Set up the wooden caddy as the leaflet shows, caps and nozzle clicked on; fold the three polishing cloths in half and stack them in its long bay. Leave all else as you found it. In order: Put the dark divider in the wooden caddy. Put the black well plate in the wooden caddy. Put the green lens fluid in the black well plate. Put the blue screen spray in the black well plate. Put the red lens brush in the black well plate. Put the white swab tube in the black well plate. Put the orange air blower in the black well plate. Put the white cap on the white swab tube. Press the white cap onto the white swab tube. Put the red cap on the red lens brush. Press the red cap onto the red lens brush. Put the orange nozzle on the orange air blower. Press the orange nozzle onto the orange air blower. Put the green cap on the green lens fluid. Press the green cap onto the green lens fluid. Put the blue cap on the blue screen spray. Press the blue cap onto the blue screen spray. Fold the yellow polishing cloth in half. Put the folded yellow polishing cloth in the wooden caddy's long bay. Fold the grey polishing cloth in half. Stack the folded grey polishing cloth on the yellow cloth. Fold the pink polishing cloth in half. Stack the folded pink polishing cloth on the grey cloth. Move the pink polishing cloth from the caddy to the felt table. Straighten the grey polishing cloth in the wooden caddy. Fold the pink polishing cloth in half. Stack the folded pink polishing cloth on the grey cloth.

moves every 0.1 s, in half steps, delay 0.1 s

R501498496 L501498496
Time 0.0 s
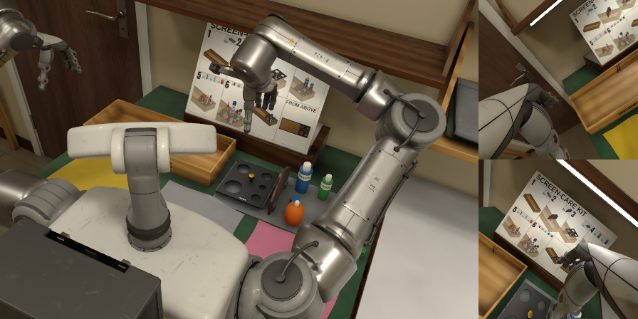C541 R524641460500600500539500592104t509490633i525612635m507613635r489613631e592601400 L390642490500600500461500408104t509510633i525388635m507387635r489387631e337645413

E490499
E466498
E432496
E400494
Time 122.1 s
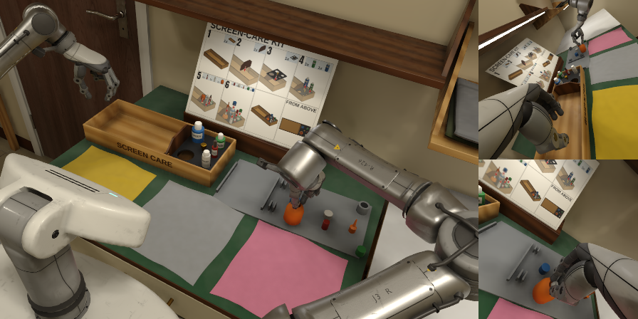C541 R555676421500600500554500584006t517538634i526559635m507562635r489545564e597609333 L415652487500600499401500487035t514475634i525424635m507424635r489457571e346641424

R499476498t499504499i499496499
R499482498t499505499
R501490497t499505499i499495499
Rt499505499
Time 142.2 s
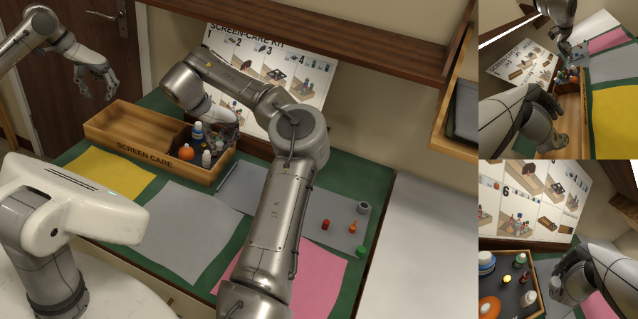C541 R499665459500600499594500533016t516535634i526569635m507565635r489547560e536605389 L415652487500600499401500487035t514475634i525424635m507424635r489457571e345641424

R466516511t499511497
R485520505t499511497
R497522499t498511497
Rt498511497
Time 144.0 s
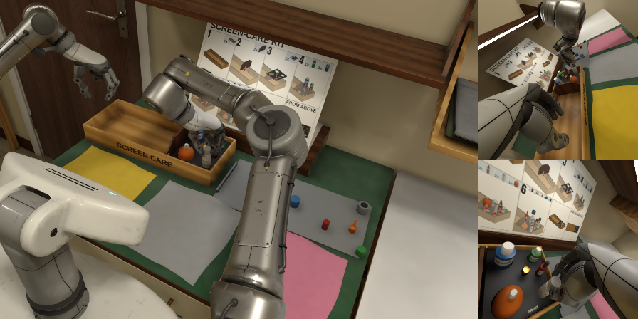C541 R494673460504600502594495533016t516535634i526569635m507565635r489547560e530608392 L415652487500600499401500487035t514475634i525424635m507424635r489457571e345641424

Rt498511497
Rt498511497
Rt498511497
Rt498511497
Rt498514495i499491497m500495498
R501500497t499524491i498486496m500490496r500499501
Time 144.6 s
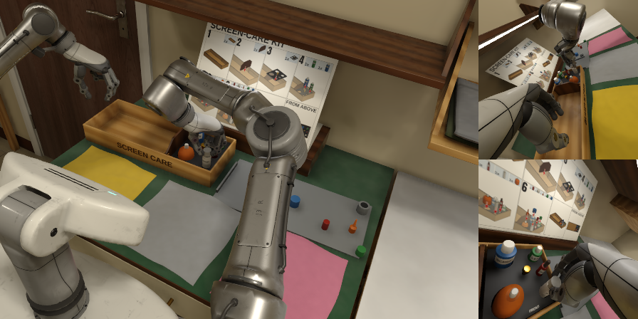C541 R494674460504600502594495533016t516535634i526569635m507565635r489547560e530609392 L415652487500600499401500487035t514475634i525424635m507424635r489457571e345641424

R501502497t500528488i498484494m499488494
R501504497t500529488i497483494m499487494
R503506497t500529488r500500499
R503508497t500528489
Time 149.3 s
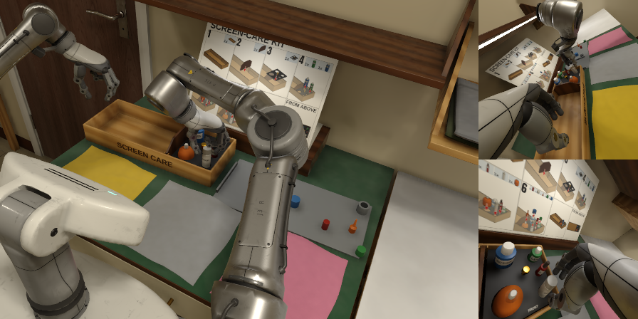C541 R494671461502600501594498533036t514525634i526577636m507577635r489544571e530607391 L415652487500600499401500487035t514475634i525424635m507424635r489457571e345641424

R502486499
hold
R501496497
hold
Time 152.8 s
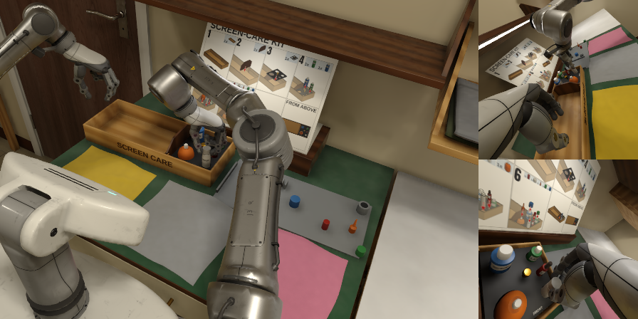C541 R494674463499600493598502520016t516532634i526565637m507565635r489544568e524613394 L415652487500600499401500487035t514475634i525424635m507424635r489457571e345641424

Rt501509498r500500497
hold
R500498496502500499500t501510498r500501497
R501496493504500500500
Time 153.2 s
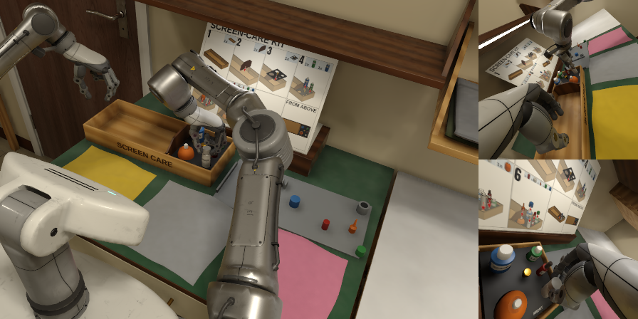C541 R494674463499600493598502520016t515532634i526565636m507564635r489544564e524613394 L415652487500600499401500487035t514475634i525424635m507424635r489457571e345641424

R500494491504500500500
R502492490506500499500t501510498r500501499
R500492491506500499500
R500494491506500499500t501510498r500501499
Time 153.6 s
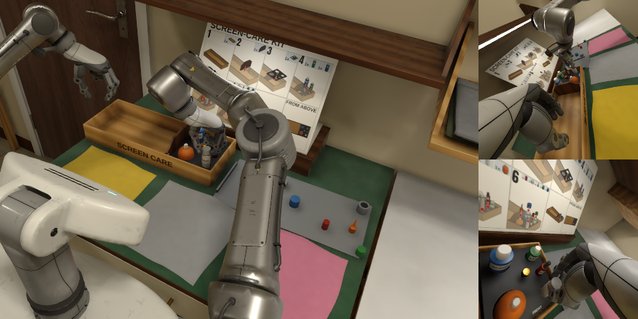C541 R494673462500600497598501520016t516532635i526565636m507564635r489545562e526611393 L415652487500600499401500487035t514475634i525424635m507424635r489457571e345641424

R500494491504500500500t501510498
R501496493504500500500t501510497r500501499
Rt501510497
Rt500510497
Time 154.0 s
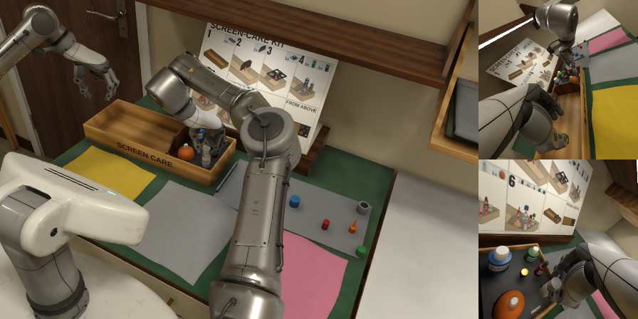C541 R494673461500600501598500520016t516532635i526565636m507564635r489546561e528610393 L415652487500600499401500487035t514475634i525424635m507424635r489457571e345641424

Rt500509498
Rt500509498
Rt500510498i499494499
R503500497t500510498
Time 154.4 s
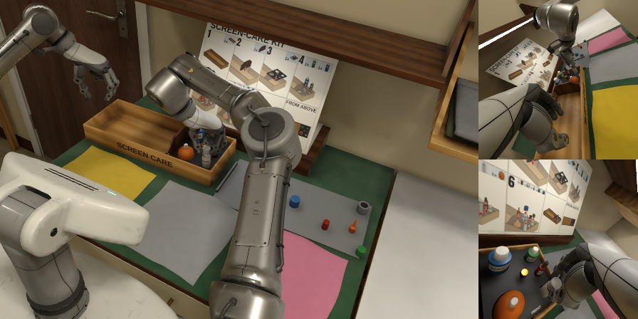C541 R494673461500600501598500520016t515532634i526565636m507564635r489546561e528610393 L415652487500600499401500487035t514475634i525424635m507424635r489457571e345641424

R503504497t500510497
R503506497t500509498
R501506497t500509498i498493498
Rt500509498
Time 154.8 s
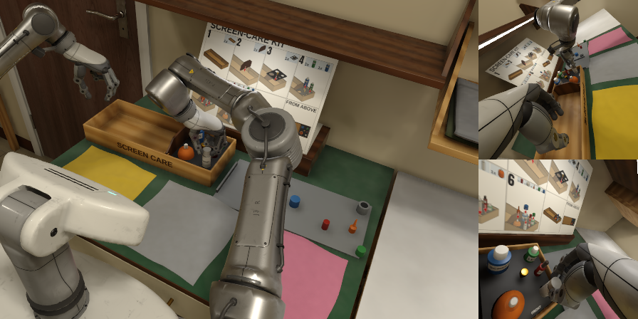C541 R495674461500600500598500520016t516532635i527565636m507565635r489546561e528611393 L415652487500600499401500487035t514475634i525424635m507424635r489457571e345641424

Rt500510498
Rt500510498i499494498
Rt500510498
Rt500507498i499495498
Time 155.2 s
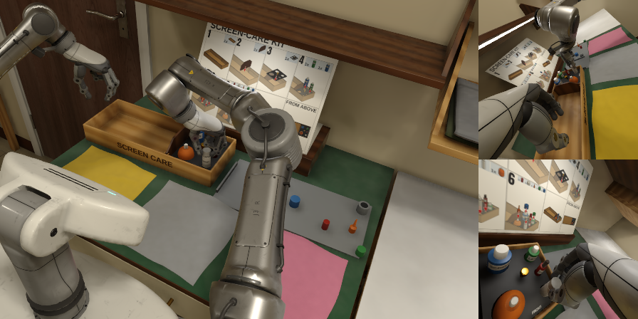C541 R494674461500600501598500520016t516532635i526565636m507564635r489546561e528611393 L415652487500600499401500487035t514475634i525424635m507424635r489457571e345641424

Rt500502500i500498500m500499500
Rt500499500i499500500m500501500
Ri500501500
Rm500501500
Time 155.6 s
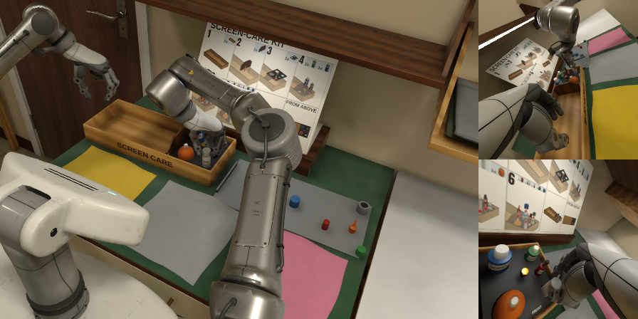C541 R494674461500600501598500520019t515531635i526566637m507565636r489546561e528611393 L415652487500600499401500487035t514475634i525424635m507424635r489457571e345641424

Rt500499500i500501500m500502500
Rt500497500i500503500m500503500
Rt499494499i499508499m500507499r500499503
Rt499495499m500507500r500498506
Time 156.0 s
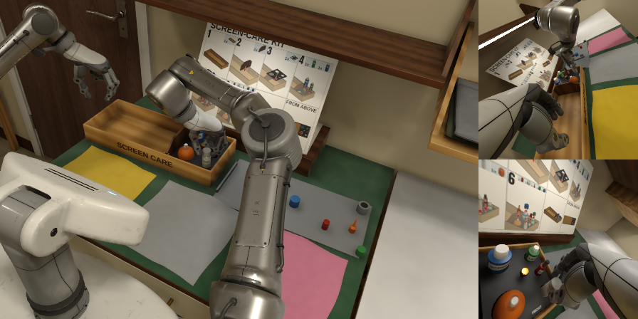C541 R494674461500600500598500520021t515530635i526567636m507567636r489546561e528611393 L415652487500600499401500487035t514475634i525424635m507424635r489457571e345641424

Rt500499499r500497507
Ri500501500r500498507
Rt500502500
Rr500500503
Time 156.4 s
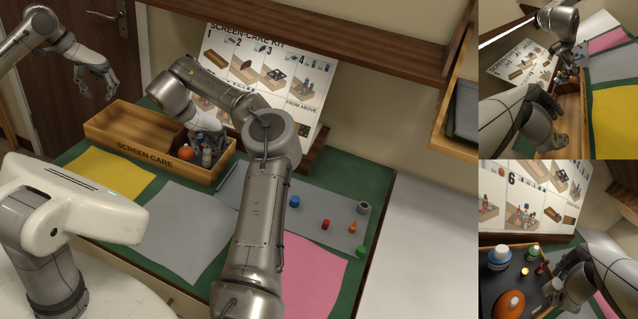C541 R494674461500600500598500520031t515527634i525574636m507574635r489543569e528611393 L415652487500600499401500487035t514475634i525424635m507424635r489457571e345641424

hold
hold
R500492496
R500486496
R501478497e490488498
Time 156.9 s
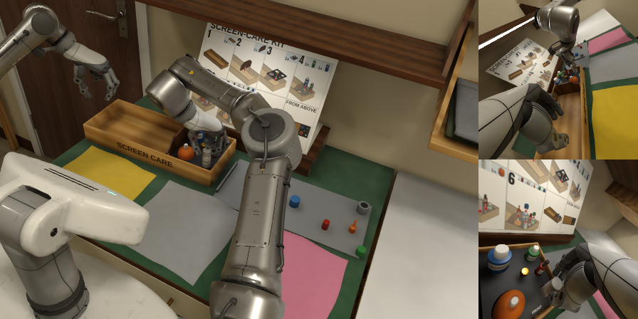C541 R494673461500600501598500520031t515527634i525574636m507574635r489543571e528610393 L415652487500600499401500487035t514475634i525424635m507424635r489457571e345641424

R501476497e487482495
R501478497e487482495
R501486497e488490499
R503492497e490496502
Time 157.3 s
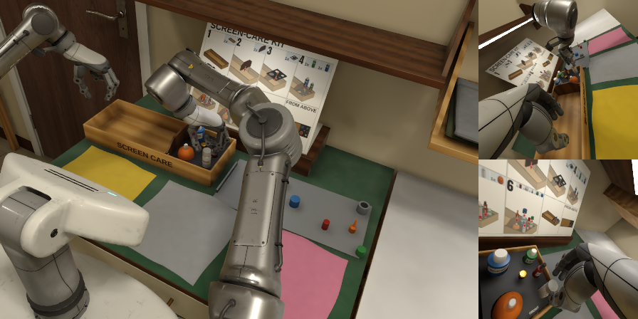C541 R494669461500600501598500520030t515527634i525574636m507574635r489543571e526606391 L415652487500600499401500487035t514475634i525424635m507424635r489457571e346641424

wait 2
R501498497
Rt500501500i500498500m500498500
Rt501505500i500494500m500495500
Rm500495500
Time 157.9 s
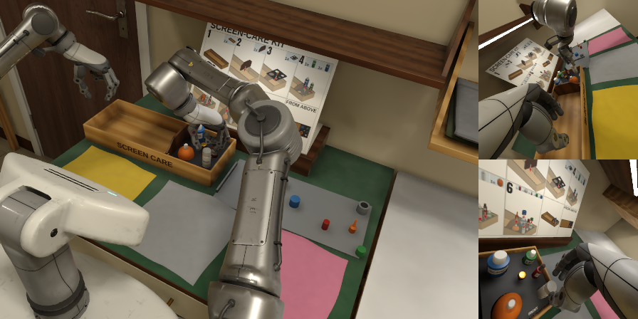C541 R494669461500600500598500520029t515528634i525573636m507573635r489543571e526605391 L415652487500600499401500487035t514475634i525424635m507424635r489457571e346641424

Rt501504500i500494500m500495500
Rt501504500i500494500m500495500
Ri500494500m500494500
Rt501504500i500494500m500494500
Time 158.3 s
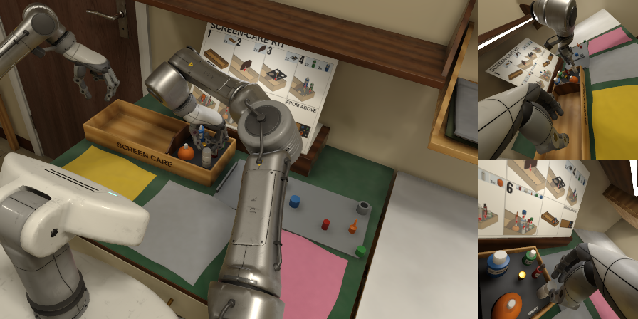C541 R494669461500600500598500520016t516534634i526565636m507566636r489543571e526605391 L415652487500600499401500487035t514475634i525424635m507424635r489457571e346641424

Rt501504501i500494500m500494500
Ri500494500m500494500
Rt501505500i500494500m500494500
Rt501507499
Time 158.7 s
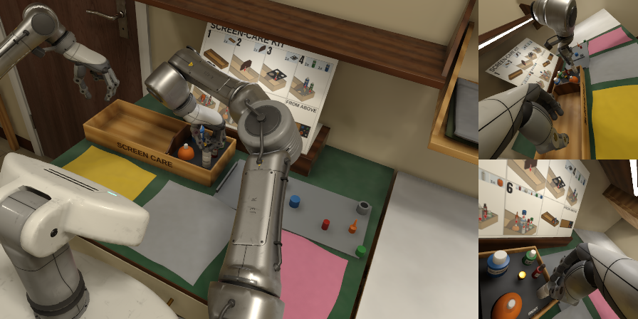C541 R494669461500600500598500520004t516538635i526558636m507559636r489543571e526605391 L415652487500600499401500487035t514475634i525424635m507424635r489457571e346641424

hold
Rt501505500i500499499
Rt500502499i499498499m500498499
Rt501511496i498494497m499494497r500500498
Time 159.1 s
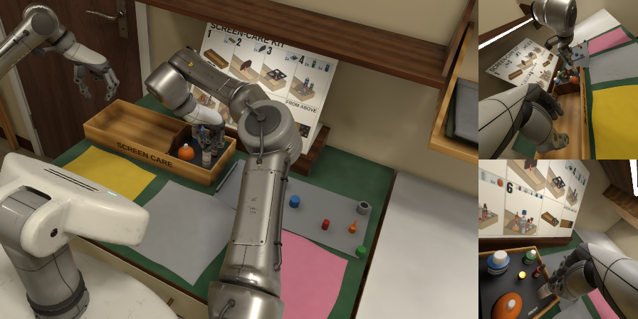C541 R494669461500600500598500520000t517543635i526554636m507556636r489543571e526605391 L415652487500600499401500487035t514475634i525424635m507424635r489457571e346641424

Rt500504499i500499500m500498499r500500497
Rt500505499r500500497
Rr500500497
R501500497t500504499r500501497
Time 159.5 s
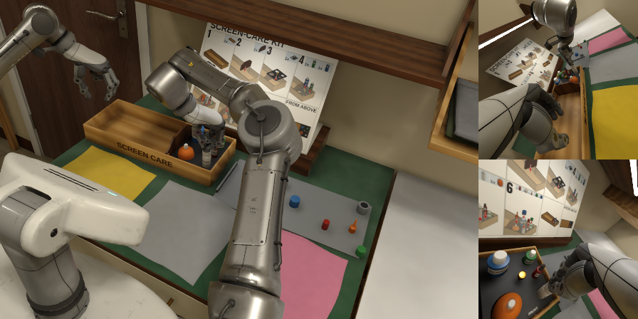C541 R494669461500600500598500520000t517543635i526554636m507554635r489543568e526605391 L415652487500600499401500487035t514475634i525424635m507424635r489457571e346641424

R503502497t500503499r500501498
R503506497r500501500
R503506497
R501508497
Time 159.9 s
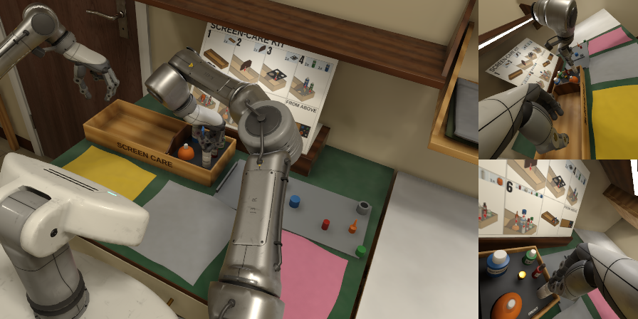C541 R495670461500600501598500520000t517544634i526554636m507554635r489544566e527606391 L415652487500600499401500487035t514475634i525424635m507424635r489457571e346641424

R501512497t501512495i498495497m499495497
R503516497t502522491i497490495m499490495r500500499
R504518498t503527487i496487493m498488493r500500497
R504520498t503526488i496488494
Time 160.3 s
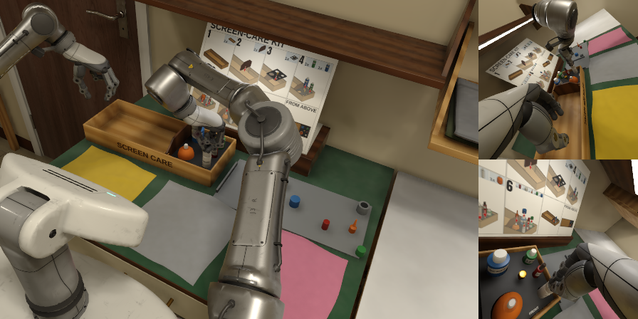C541 R495670461500600501598500520000t518545634i525552635m507551634r489545566e527606391 L415652487500600499401500487035t514475634i525424635m507424635r489457571e346641424

R504524498t502519493i498493497m498495498r500501497
R504524498t502523490i498490495m498494496
R501526497t503524490m497493496r500501498
Rt503525489m498492495
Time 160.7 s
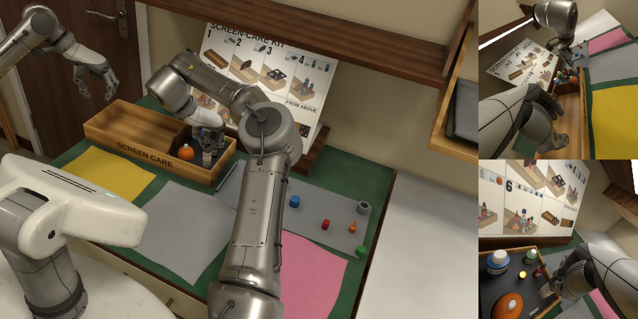C541 R495670461500600502598500520000t518546634i526552635m507551633r489546562e527606391 L415652487500600499401500487035t514475634i525424635m507424635r489457571e346641424

Rt503525488i495489495m499491495
Rt502524489r500501499
Rt502524489
Rt502524489i497487494m501497498
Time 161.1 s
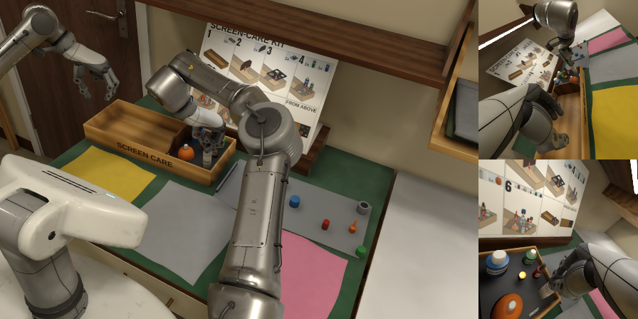C541 R495670461500600502598499519000t518548633i525555636m505545631r489546561e527606391 L415652487500600499401500487035t514475634i525424635m507424635r489457571e346641424

Rt502523488
Rt502523489
R501522497t502518492i496490495m499499499
R501516497t502518492m499499499
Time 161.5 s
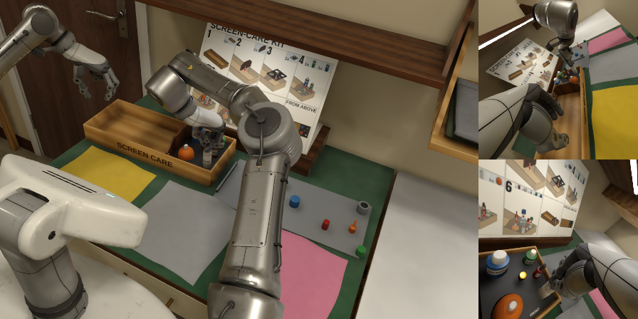C541 R495670461500600502598499519000t518548633i526554635m507546631r489547561e527606391 L415652487500600499401500487035t514475634i525424635m507424635r489457571e346641424

R500506496t502521490i496488495m499498498r500499500
R498498496t502523489i496486494m500497498
R498494496t502522489
R500492496t502521489r500501500
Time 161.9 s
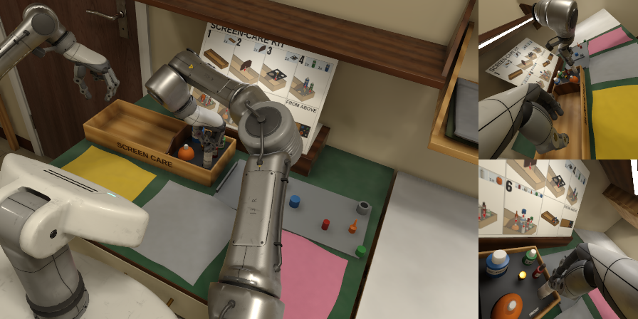C541 R495670461500600501598500520000t519550632i526557636m506545630r489546561e526606391 L415652487500600499401500487035t514475634i525424635m507424635r489457571e346641424

Rt503517492i497486494m499499500r500501498
Rt502508496i499490496m499503502
Rt500499499i500494498m500507503r499501498
R501498497t499495500i500497499m501508504r499500500
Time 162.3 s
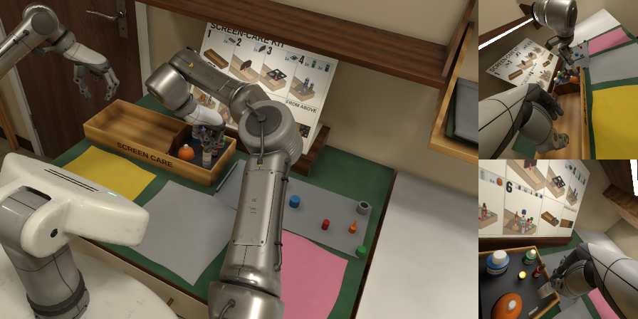C541 R495669461500600501598500520000t519550632i526557636m505546631r489547559e527606391 L415652487500600499401500487035t514475634i525424635m507424635r489457571e346641424

Rr500499503
Rt499496501r501498504
R501498497r501498504
Rr500499503
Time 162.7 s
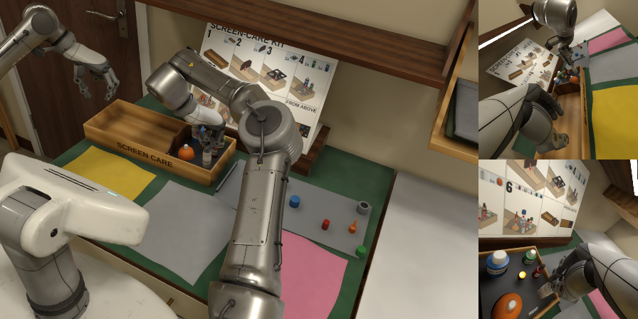C541 R495669461500600500598500520000t518548632i527557636m506548631r489546562e527606391 L415652487500600499401500487035t514475634i525424635m507424635r489457571e346641424

Ri499498500m500506504
Rt499492501i500504500m500512504r500499503
Rt497482502i502513501m500522505r500499505
Rt496477501i501518500m500526503r500499506
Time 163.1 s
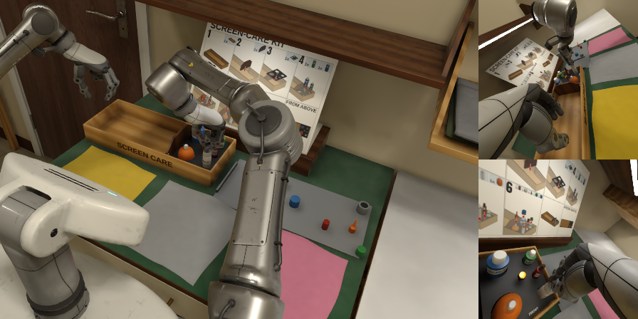C541 R495669461500600500598500520000t518544632i527558636m506554634r489544565e527606391 L415652487500600499401500487035t514475634i525424635m507424635r489457571e346641424

Ri500517500m500518501r500499505
Rt499492500i498509499m500509500
Rr500500501
hold
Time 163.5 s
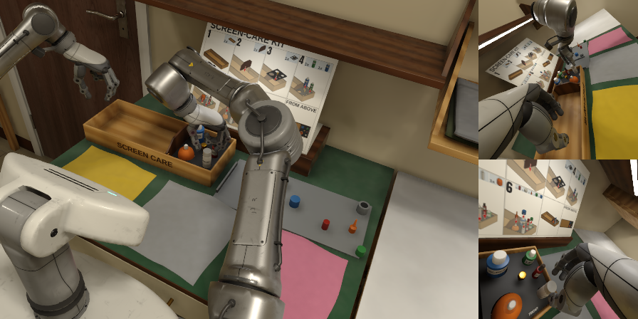C541 R495669461500600500598500520036t514524633i526577636m506576636r489543571e527606391 L415652487500600499401500487035t514475634i525424635m507424635r489457571e346641424

Rm501500500
Rt500501501i500499500
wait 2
Rt500501500m500499499
hold
R501504497
R501510497
